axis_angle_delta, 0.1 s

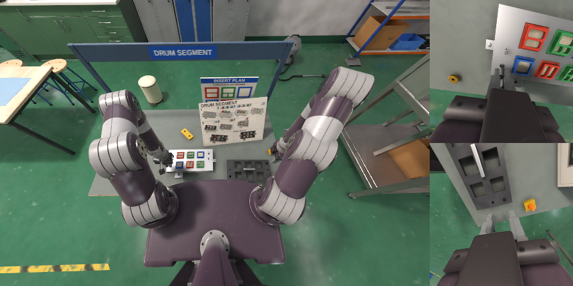R 315 -338 150, 0 0 -100, 100 -9 0, 34. L 316 268 76, 0 0 -100, -1 -100 0, 10. Base. Camera 8 -2 889, 48 -1 -87, -2 -100 0

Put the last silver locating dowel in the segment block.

right position: 0.0 0.0 0.0
left position: -0.1 0.0 -0.8; rotation: 0.80 -0.59 -0.11 0.2; gripper: 0.0
base: 0.0 0.0 0.0
